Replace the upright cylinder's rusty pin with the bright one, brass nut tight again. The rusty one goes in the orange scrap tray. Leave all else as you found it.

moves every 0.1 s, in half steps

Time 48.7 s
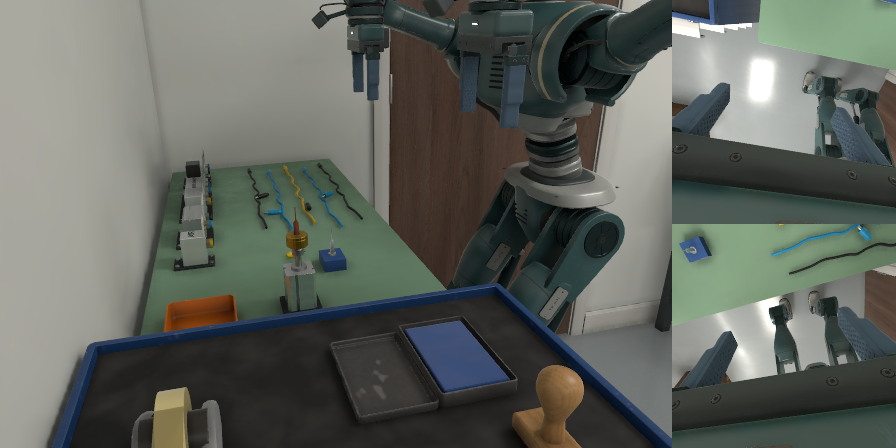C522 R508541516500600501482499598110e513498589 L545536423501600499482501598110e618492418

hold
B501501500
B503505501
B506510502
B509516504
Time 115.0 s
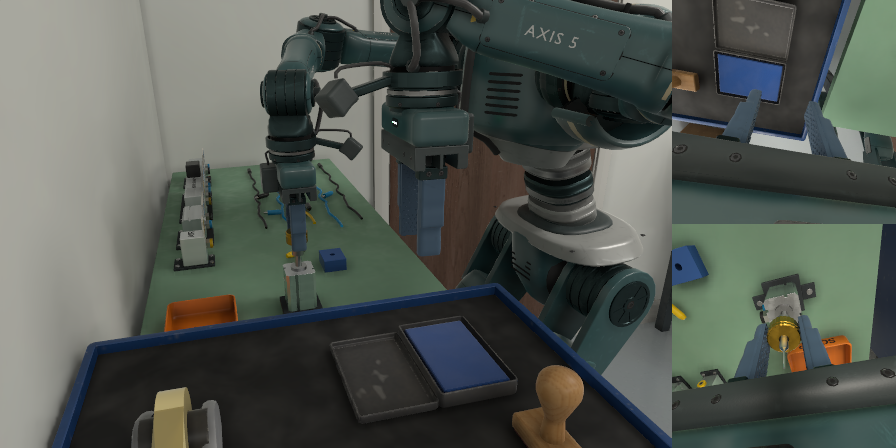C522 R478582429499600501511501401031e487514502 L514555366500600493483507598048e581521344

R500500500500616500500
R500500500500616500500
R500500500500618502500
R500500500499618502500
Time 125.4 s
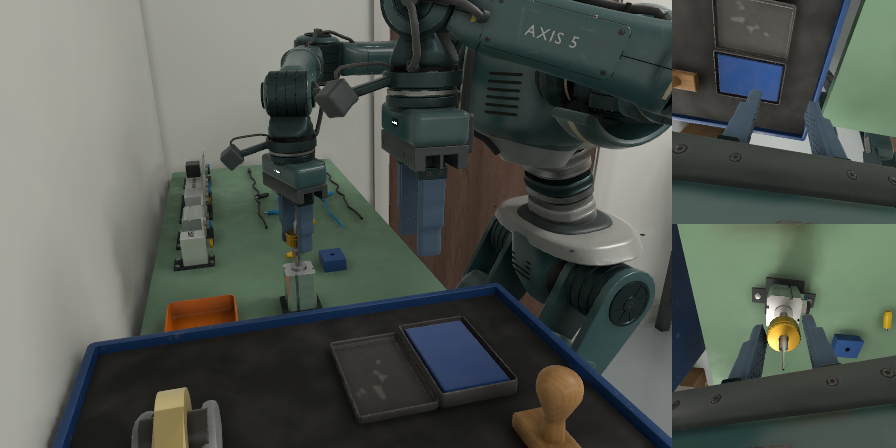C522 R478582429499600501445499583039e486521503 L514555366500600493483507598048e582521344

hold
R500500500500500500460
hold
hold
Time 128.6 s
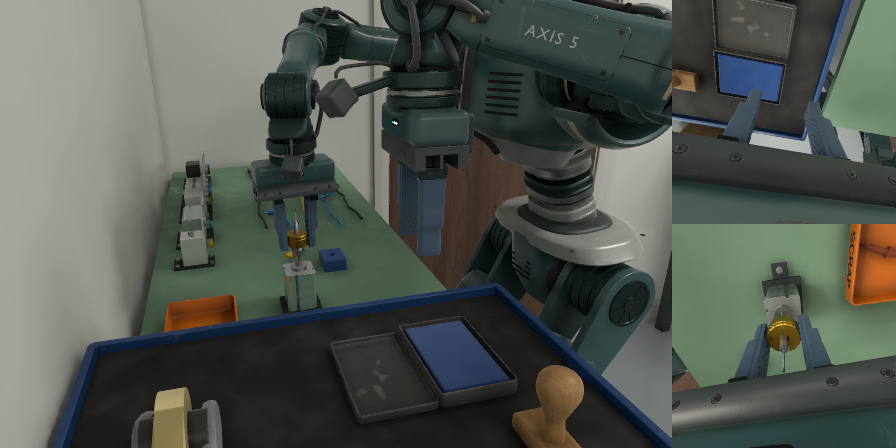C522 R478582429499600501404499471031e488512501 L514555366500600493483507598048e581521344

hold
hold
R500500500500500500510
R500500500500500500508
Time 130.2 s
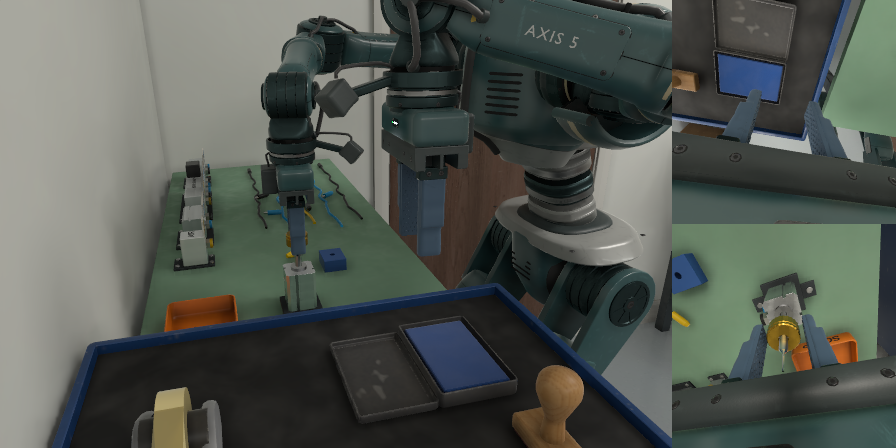C522 R478582429498600501524501403039e487516501 L514555366500600493483507598048e582521344

R500502500500390500500
R500500500502390500500
R500500500502390500500
R500500500500390500500
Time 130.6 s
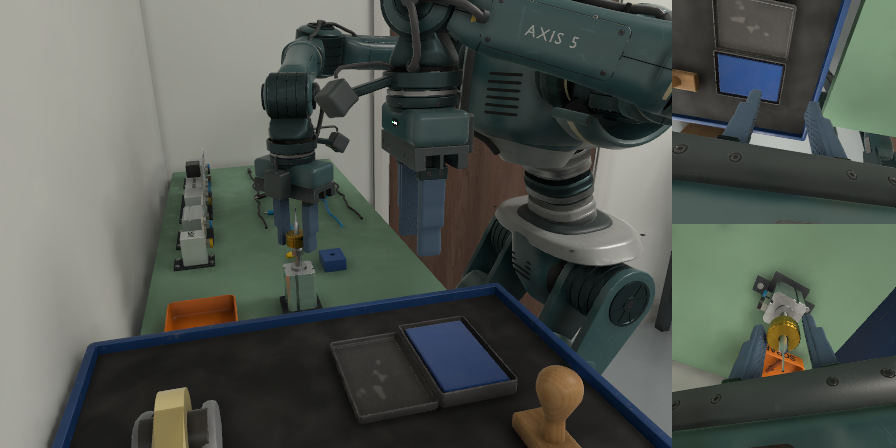C522 R478583429499600501586502449039e487517502 L514555366500600493483507598048e582521344

R500500500500390500500
R500500500502390500500
R500500500502390500500e500500502
R500500500500390500500
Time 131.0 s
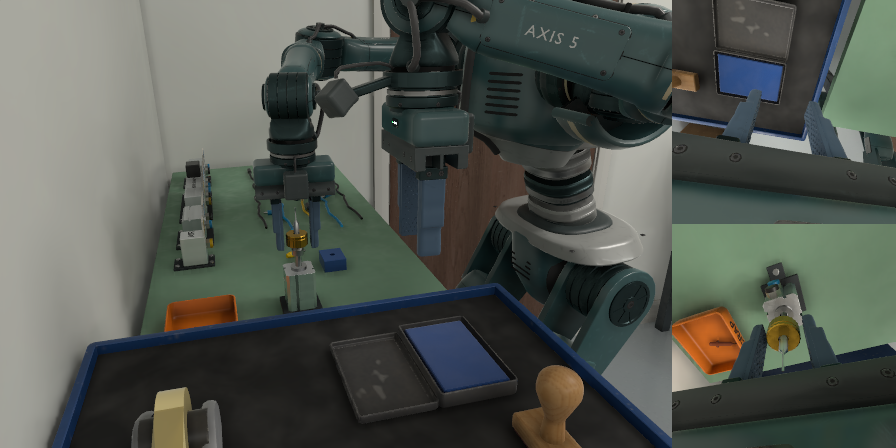C522 R478582429498600501597501525039e487518502 L514555366500600493483507598048e582521344

R498500500500390500500
R500500500502390500500
R500500500502390500500
R500500500502390500500
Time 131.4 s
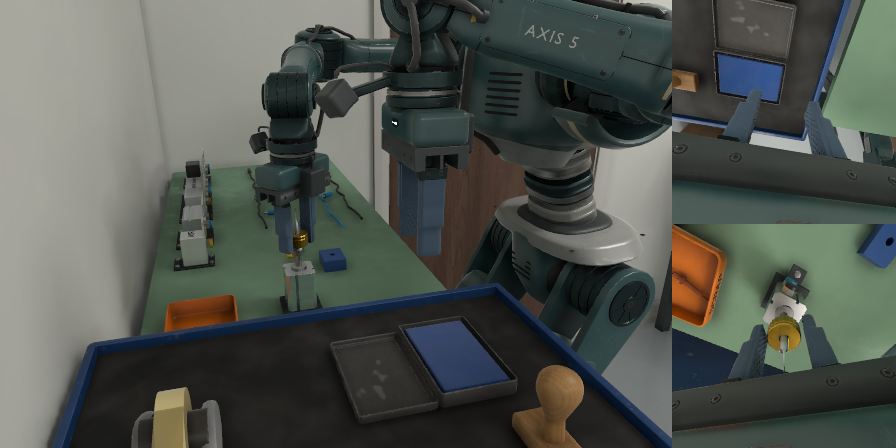C522 R478582429498600501551500586039e487519502 L514555366500600493483507598048e582521344

R500500500502390500500
R500500500502390500500
R500500500501390498500
R500500500500390498500
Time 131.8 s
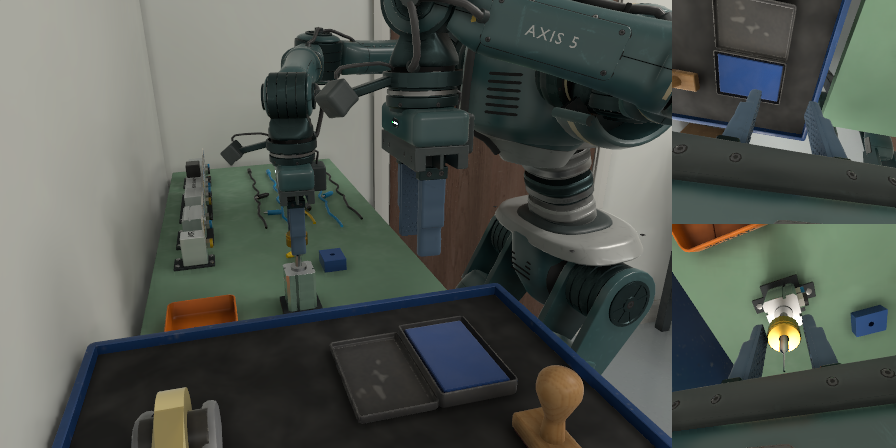C522 R478582429499600502475498597039e487520502 L514555366500600493483507598048e582521344

R500500500500390500500
R500500500500390500500
R500500500502392500500
R500500500502424500500
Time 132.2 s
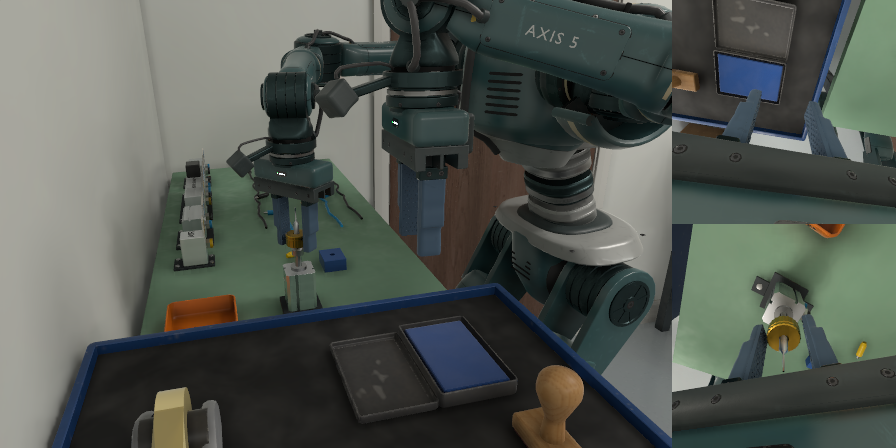C522 R478582429499600501415498552039e486521502 L514555366500600493483507598048e582521344

R500500500500466500500
hold
R500500500500500500461
hold
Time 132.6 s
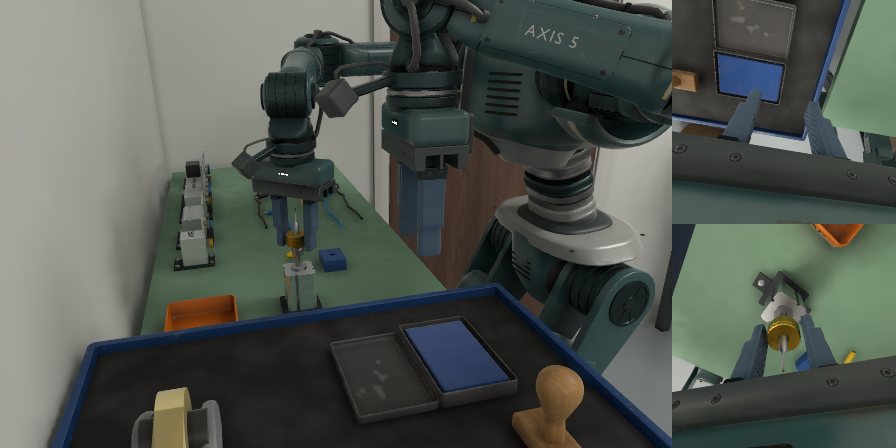C522 R478582429499600501411498546032e486522502 L514555366500600493483507598048e582521344

hold
hold
R500500500500504500500
R500500500500538500500
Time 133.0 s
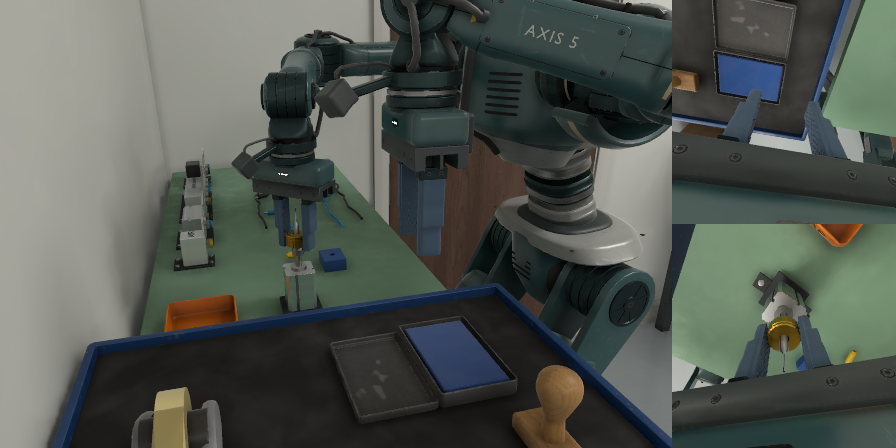C522 R478582429499600501413498549031e486522502 L514555366500600493483507598048e582521344

R500502500500582500500
R500502500498610500500
R500502500498616500500
R500502500500616500500e501490498
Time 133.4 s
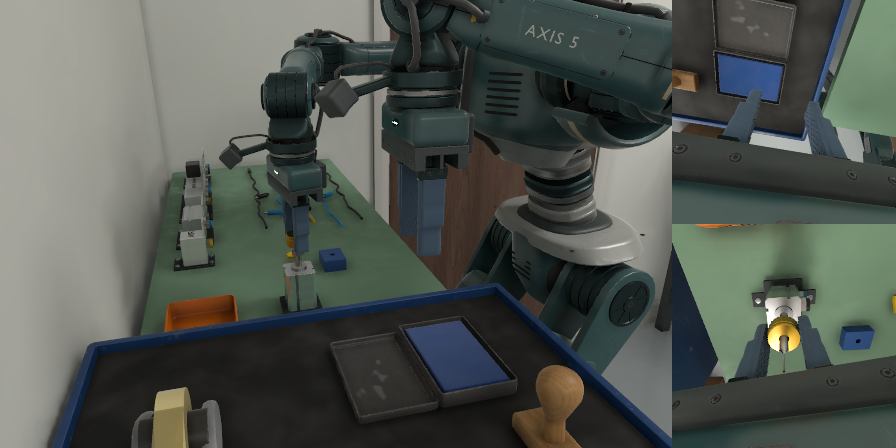C522 R478582429499600501461499592031e486521502 L514555366500600493483507598048e582521344

R500502500500618500500
R500502500498618500500
R500502500498618500500
R500502500498616500500
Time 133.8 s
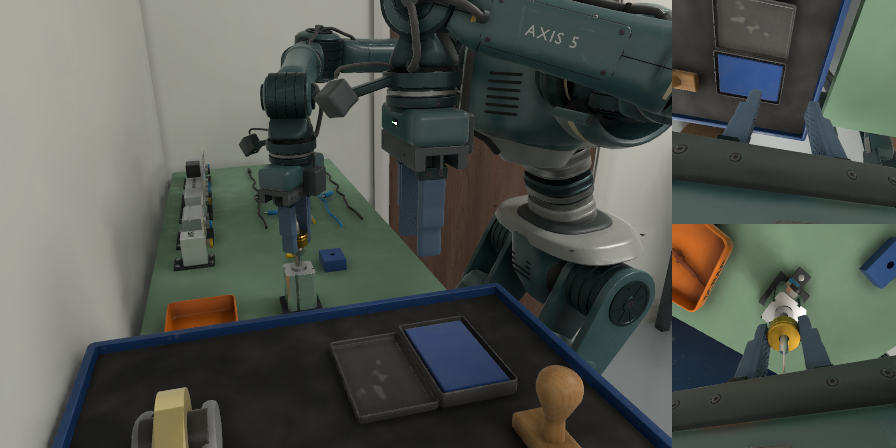C522 R478583429499600501543499591031e487519502 L514555366500600493483507598048e582521344

R500502500499616502500
R500502500499616502500
R500502500498618500500
R500500500498618500500
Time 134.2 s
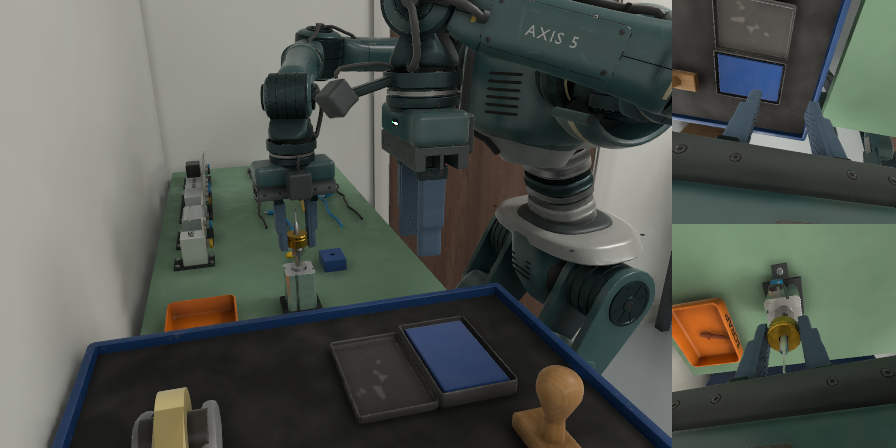C522 R478583429499600501598501519031e487519502 L514555366500600493483507598048e582521344

R500500500498618500500
R500502500499616502500
R500502500499616502500
R500502500500616502500
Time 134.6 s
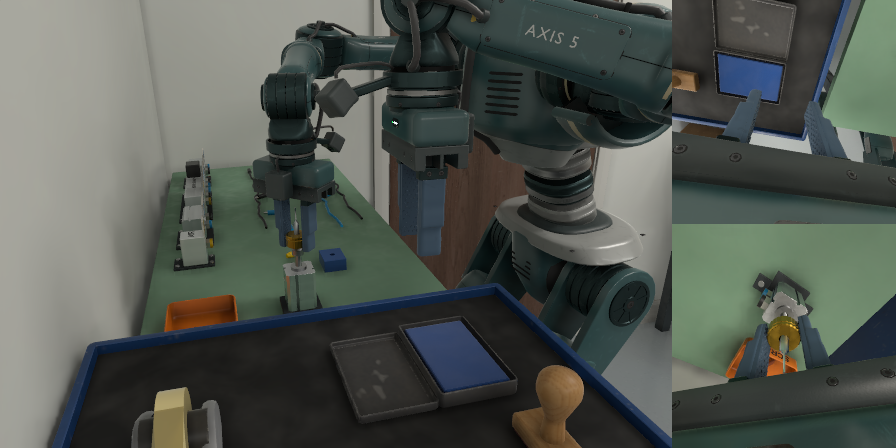C522 R478583429499600501580501440031e487518502 L514555366500600493483507598048e582521344

R500502500500618500500
R500502500499618502500e502486500
R500500500500618502500
R500502500500616500500
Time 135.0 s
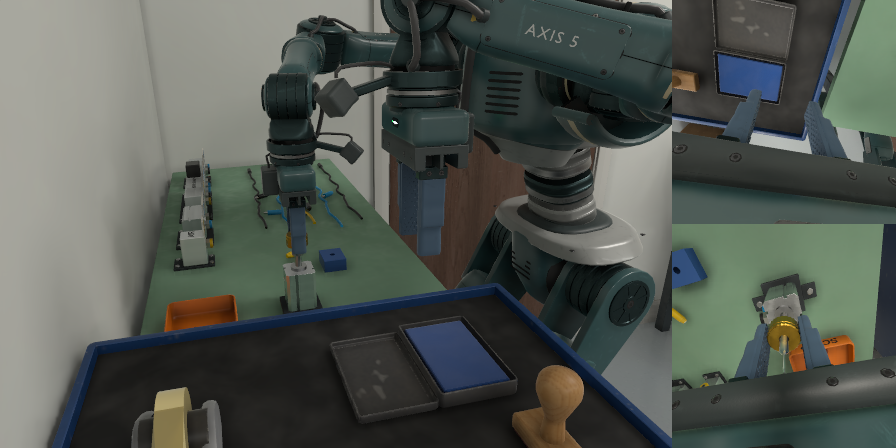C522 R478583429498600501519501402031e487515502 L514555366500600493483507598048e582521344

R500502500500616500500
R500502500498618500500
R500502500498614500500
R500500500500580500500
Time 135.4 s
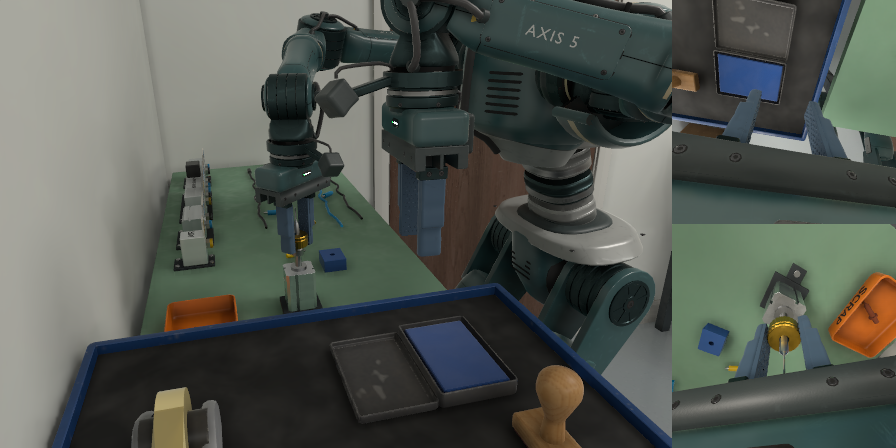C522 R478583429499600501435500424030e488514501 L514555366500600493483507598048e582521344

R500500500500536500500
hold
hold
R500500500500530500500
